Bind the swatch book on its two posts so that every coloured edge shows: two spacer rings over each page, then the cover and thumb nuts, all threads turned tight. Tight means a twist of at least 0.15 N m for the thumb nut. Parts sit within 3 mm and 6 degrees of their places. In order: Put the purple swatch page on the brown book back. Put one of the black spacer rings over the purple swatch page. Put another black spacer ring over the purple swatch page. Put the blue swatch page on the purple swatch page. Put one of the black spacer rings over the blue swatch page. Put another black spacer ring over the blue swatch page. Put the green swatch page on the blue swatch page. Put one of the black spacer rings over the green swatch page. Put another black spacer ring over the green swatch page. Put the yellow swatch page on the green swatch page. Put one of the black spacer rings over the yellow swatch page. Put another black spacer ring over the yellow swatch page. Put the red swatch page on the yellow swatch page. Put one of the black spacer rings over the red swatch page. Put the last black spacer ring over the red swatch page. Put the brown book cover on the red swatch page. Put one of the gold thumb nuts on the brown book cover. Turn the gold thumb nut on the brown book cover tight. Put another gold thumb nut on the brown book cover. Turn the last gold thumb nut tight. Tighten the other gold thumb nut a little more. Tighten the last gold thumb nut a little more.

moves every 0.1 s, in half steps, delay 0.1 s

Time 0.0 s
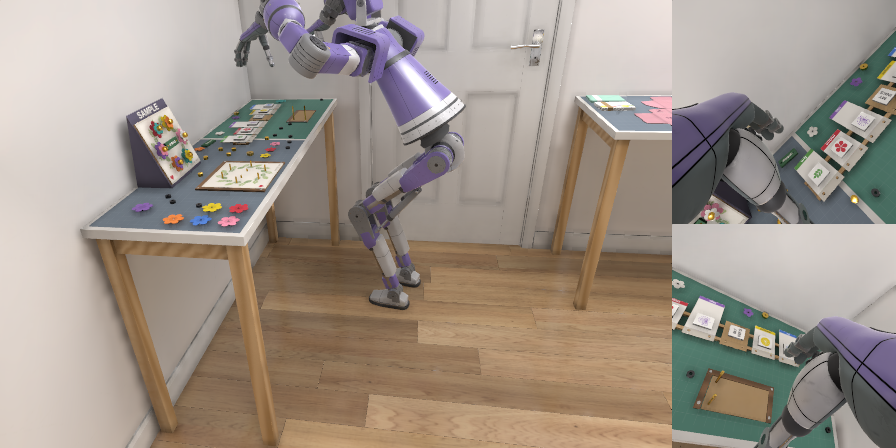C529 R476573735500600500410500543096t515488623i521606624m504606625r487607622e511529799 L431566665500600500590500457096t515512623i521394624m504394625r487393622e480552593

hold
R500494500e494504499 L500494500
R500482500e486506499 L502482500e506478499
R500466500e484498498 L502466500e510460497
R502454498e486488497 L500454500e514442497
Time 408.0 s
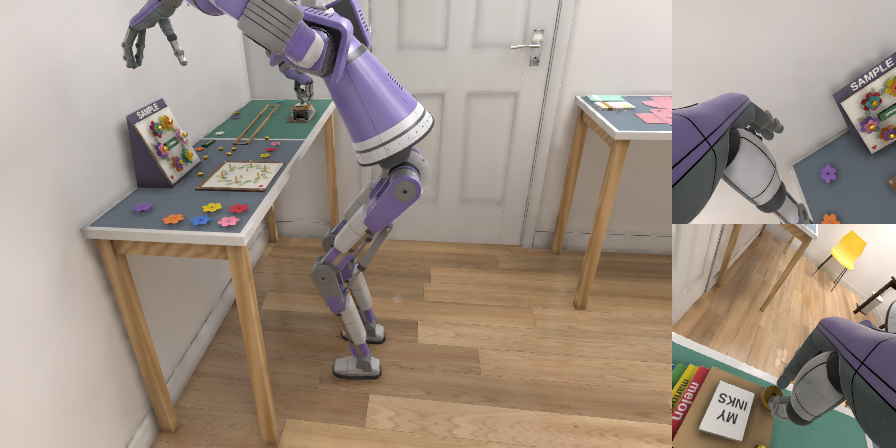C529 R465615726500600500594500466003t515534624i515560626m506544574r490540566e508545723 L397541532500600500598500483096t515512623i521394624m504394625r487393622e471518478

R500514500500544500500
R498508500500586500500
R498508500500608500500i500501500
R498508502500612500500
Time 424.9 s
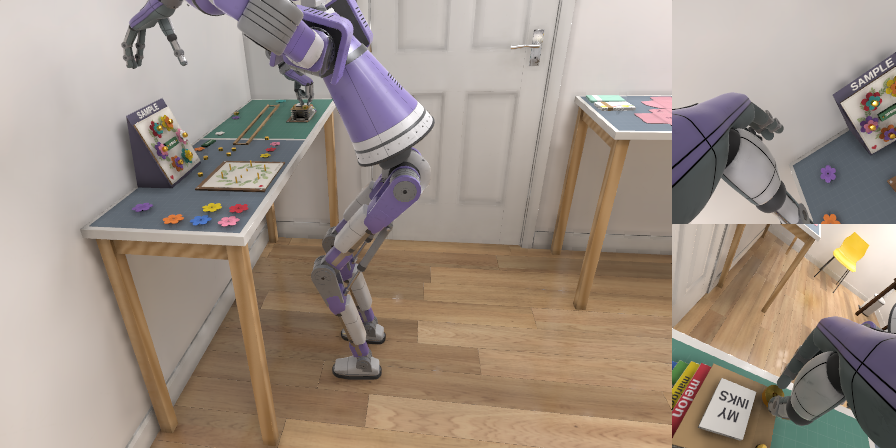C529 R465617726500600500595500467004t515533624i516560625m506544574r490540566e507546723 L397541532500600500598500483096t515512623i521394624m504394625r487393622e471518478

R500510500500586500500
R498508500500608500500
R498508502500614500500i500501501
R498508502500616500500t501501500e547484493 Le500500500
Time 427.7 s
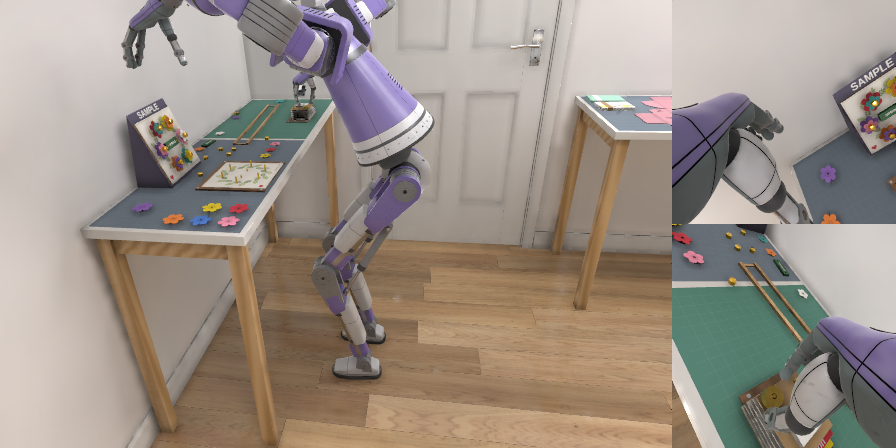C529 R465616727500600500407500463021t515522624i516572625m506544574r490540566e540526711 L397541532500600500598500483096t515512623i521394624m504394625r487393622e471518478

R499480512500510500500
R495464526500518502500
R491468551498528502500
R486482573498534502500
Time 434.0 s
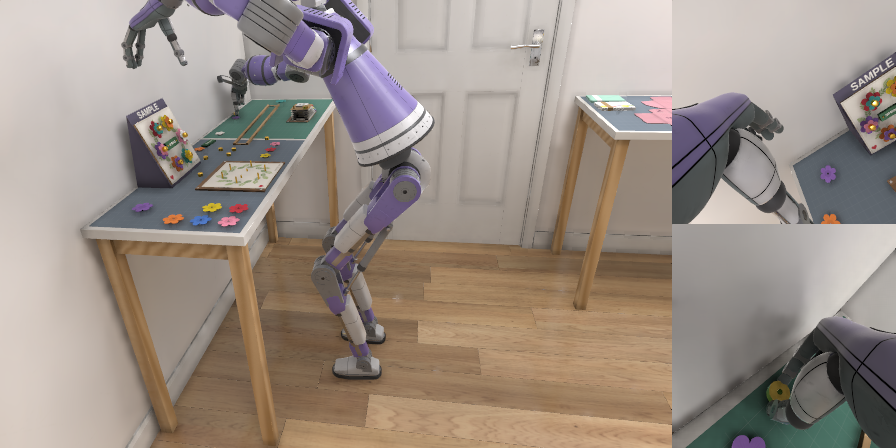C529 R385632763490599498477500597009t516529624i516563626m507544564r490542557e463578705 L397541532500600500598500483096t515512623i521394624m504394625r487393622e471518478

R500478500
R502472500500498500500
R513456507500486500500
R528438517500470500500
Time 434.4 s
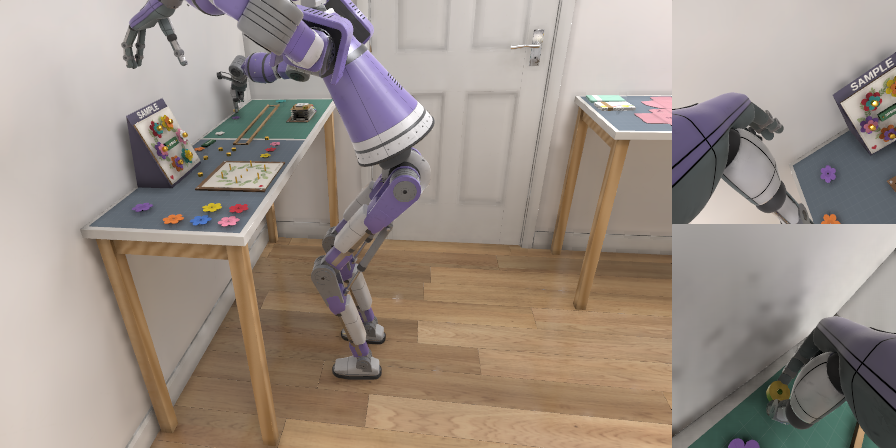C529 R385628763490599498476500597009t516529624i516563626m507545562r490542556e464577706 L397541532500600500598500483096t515512623i521394624m504394625r487393622e471518478

R549442531498462500500
R564458539498460500500
R574474544498460500500
R576484546500460500500
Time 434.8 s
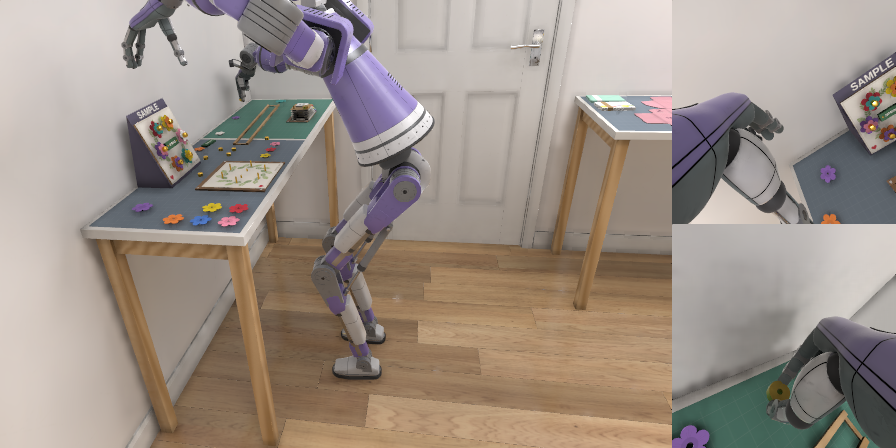C529 R395617769491599495454500589009t516529624i516563626m507545562r490542556e477573714 L397541532500600500598500483096t515512623i521394624m504394625r487393622e471518478

R578490546500460502500
R580494546500460500500
R578494542500460500500
R583496537500460500500
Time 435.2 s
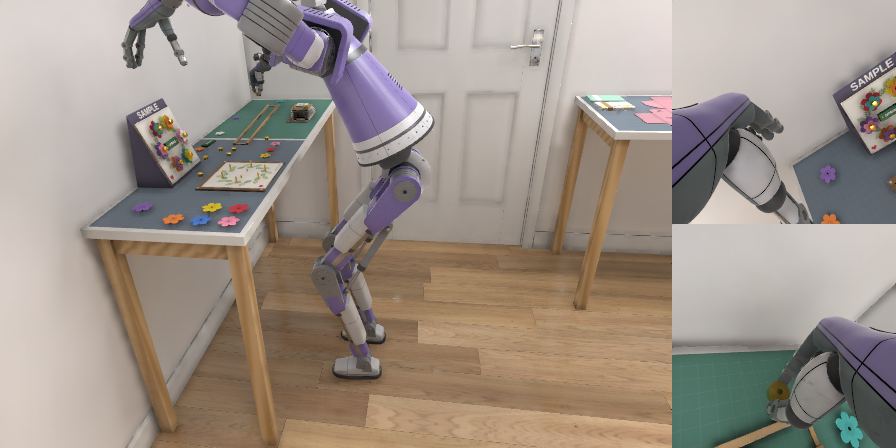C529 R410614778492599493431500572009t516529624i515563626m507545562r490542556e491568719 L397541532500600500598500483096t515512623i521394624m504394625r487393622e471518478

R586494527498460500500
R587494517498460500500e537476508
R583494498500460500500e550476507
R578494480500462500500e560488500
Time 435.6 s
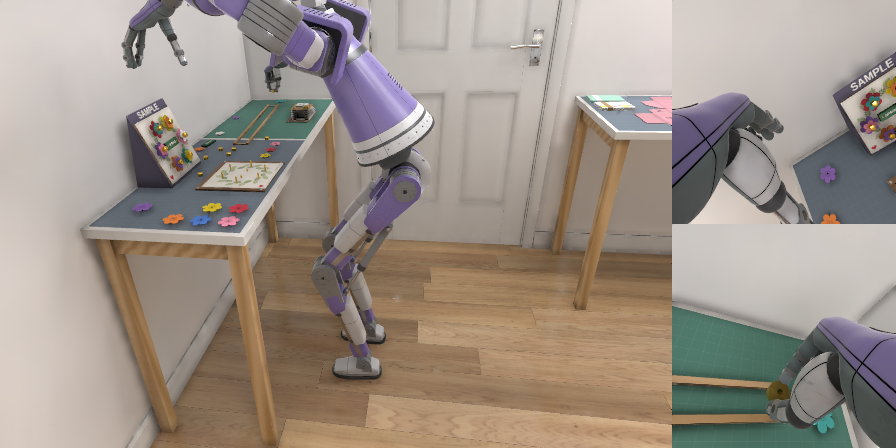C529 R426613784494599491415500552009t516529624i515563626m507545562r490542556e499564721 L397541532500600500598500483096t515512623i521394624m504394625r487393622e471518478

R565494458500462500500e561510494
R552494445498464500500e558528486
R541496432498464500500
R532494423498462500500
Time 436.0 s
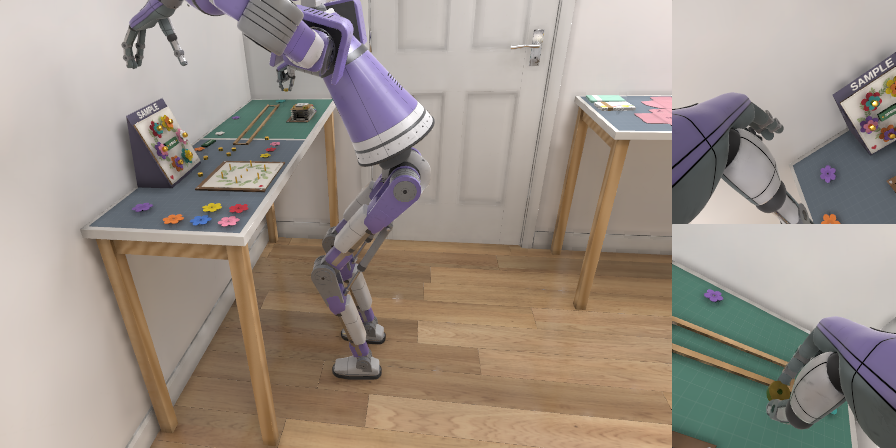C529 R442612777497599490403499523009t516529624i515563626m507545562r490542556e511565720 L397541532500600500598500483096t515512623i521394624m504394625r487393622e471518478

R523496414500460498500
R515496409500460498500
R511496409498460500500
R511496411498460500500
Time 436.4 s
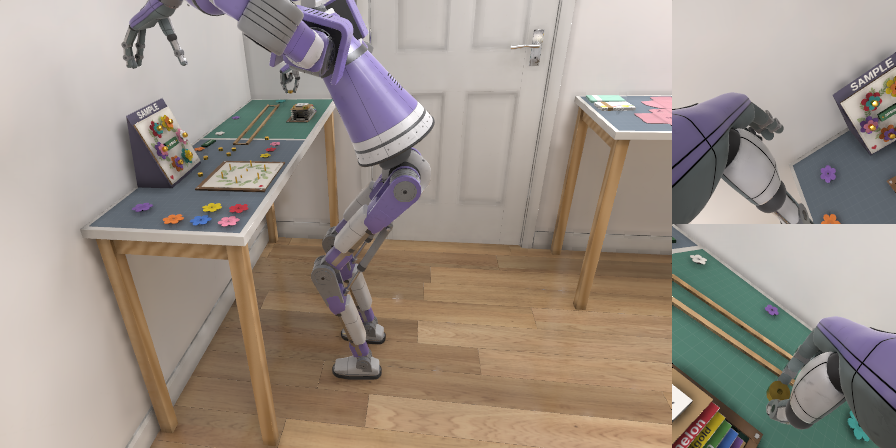C529 R447610760500600491400500496009t516529624i515563626m507545562r490542556e521572716 L397541532500600500598500483096t515512623i521394624m504394625r487393622e471518478

R509500408498460500500
R510504406498460498500
R509510416498466498500
R509518433498476500500
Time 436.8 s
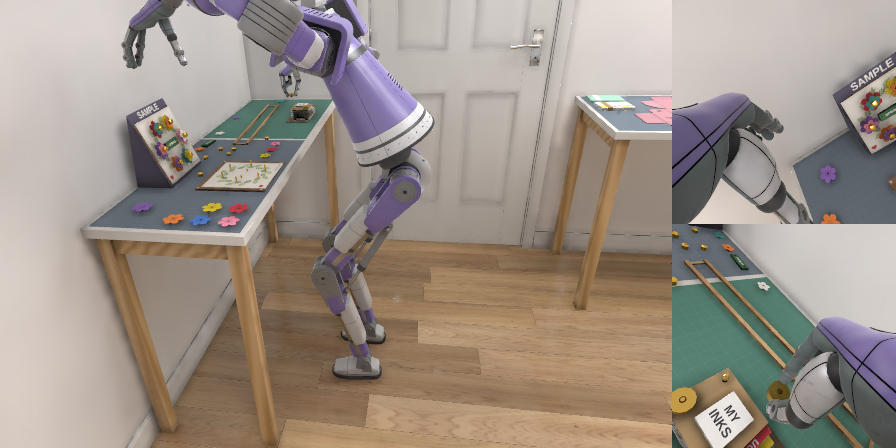C529 R449610744502600491404500471009t516529624i515563626m507545562r490542556e526576712 L397541532500600500598500483096t515512623i521394624m504394625r487393622e471518478

R505518454496488500500
R502512478
hold
hold
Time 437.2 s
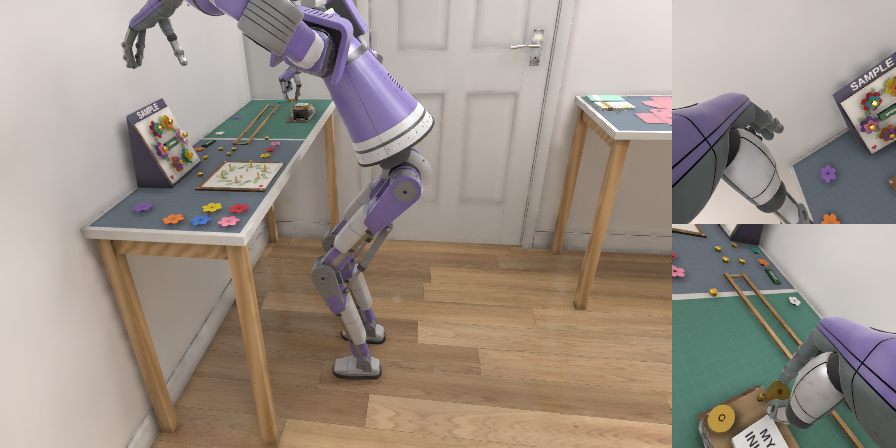C529 R451613732505599490410500457009t516529624i515563626m507545562r490542556e528580709 L397541532500600500598500483096t515512623i521394624m504394625r487393622e471518478

hold
Re506486505
Re513470509
Re517460512
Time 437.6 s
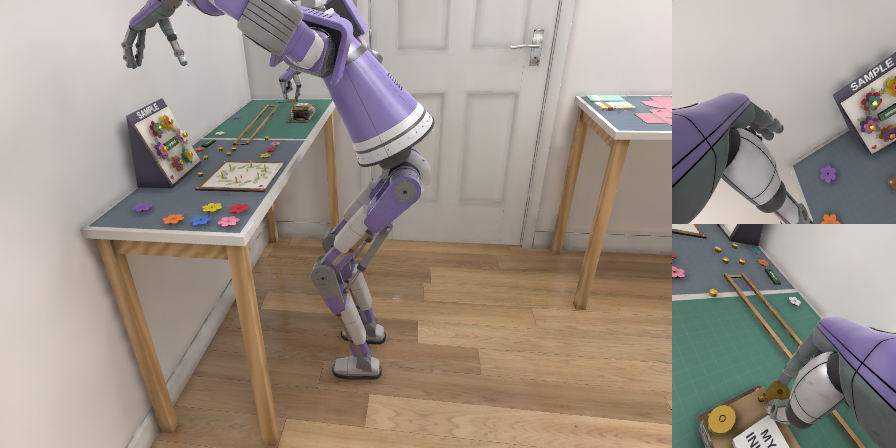C529 R451613732505599490410500457009t516529624i515563626m507545562r490542556e529579710 L397541532500600500598500483096t515512623i521394624m504394625r487393622e471518478

Re517458512
Re515456512
hold
hold
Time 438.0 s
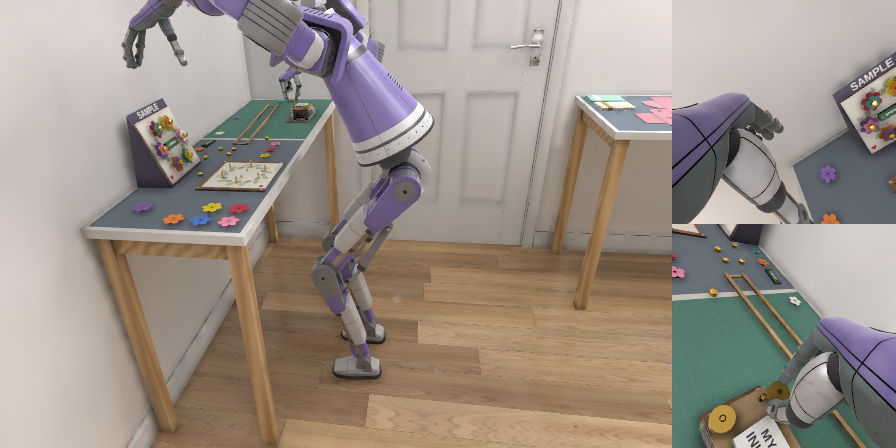C529 R451613731505599490410500457009t516529624i515563626m507545562r490542556e532570712 L397541532500600500598500483096t515512623i521394624m504394625r487393622e471518478

hold
R502502498
R505504494502500500500
R507506493
R507506493
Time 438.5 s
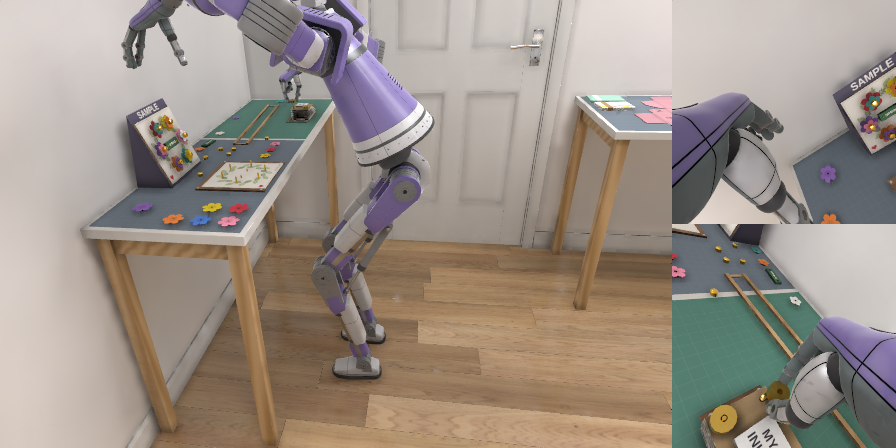C529 R451614731505599490410500457009t516529624i515563626m507545562r490542556e532569712 L397541532500600500598500483096t515512623i521394624m504394625r487393622e471518478

R505506492
R505506492
R503504494
R498504498
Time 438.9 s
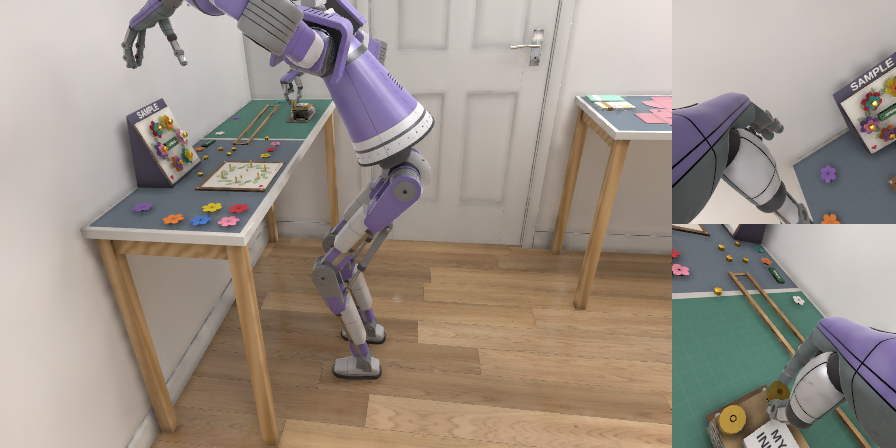C529 R452615729505599491410500457009t516529624i515563626m507545562r490542556e534571711 L397541532500600500598500483096t515512623i521394624m504394625r487393622e471518478

R496504500
R496506502
hold
R498504500
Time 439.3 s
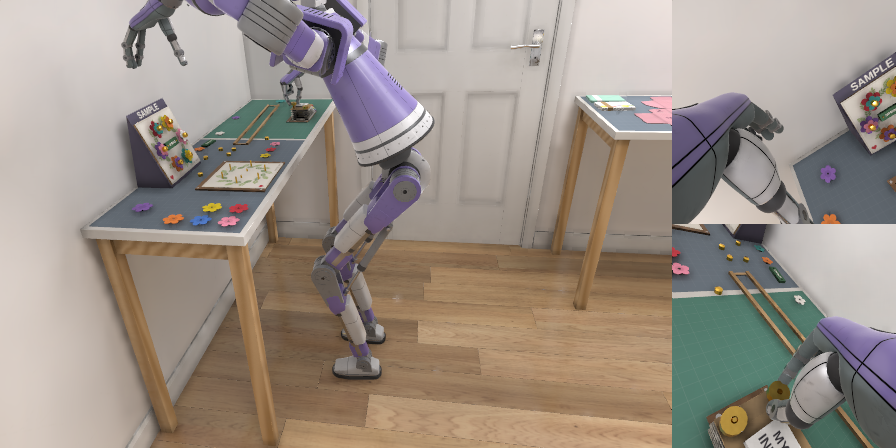C529 R452616729505599491410500457009t516529624i515563626m507545562r490542556e534571711 L397541532500600500598500483096t515512623i521394624m504394625r487393622e471518478

R498504500
R500508500e504494500
R502510500
R502510500
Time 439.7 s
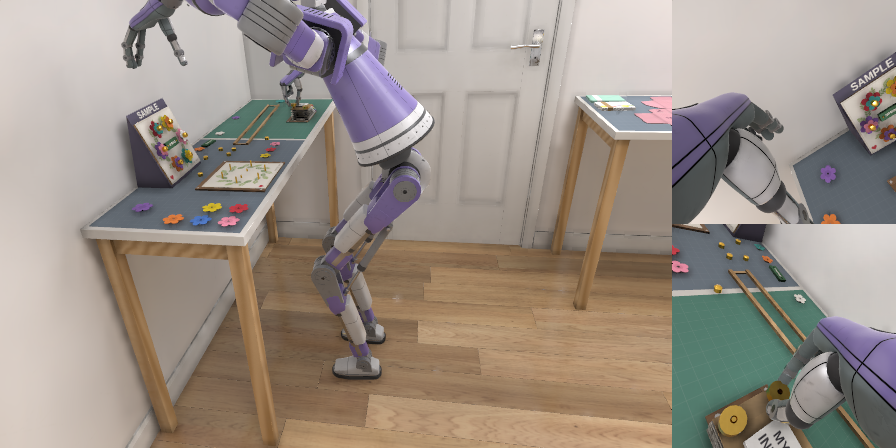C529 R452617729505599491410500457009t516529624i515563626m507545562r490542556e534570711 L397541532500600500598500483096t515512623i521394624m504394625r487393622e471518478

R500510500
hold
R500498500
hold
